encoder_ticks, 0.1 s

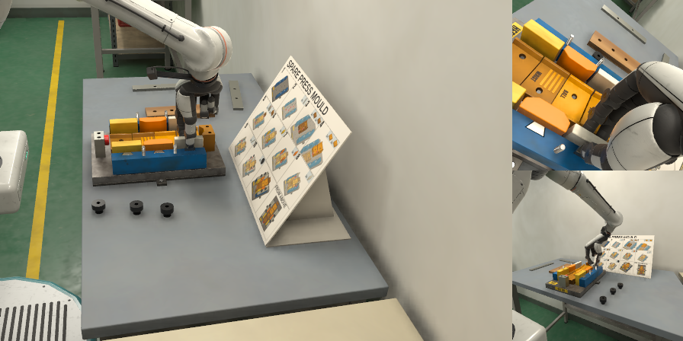R joints 18 26 89 5 93 -145, 592 -61 93, 0 -6 -100, 3 100 -6, 9, tips 22 51 177, 34 82 178, 9 82 177, -14 61 79, -31 59 72. Torso joints 468. Base. Camera 409 -1281 750, 24 82 -52, 97 -25 6
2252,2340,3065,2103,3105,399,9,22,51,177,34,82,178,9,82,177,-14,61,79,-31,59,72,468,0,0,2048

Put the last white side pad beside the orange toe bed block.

2252,2343,3072,2110,3092,398,0,26,77,168,32,72,174,8,72,172,-15,61,80,-30,59,72,468,0,0,2048
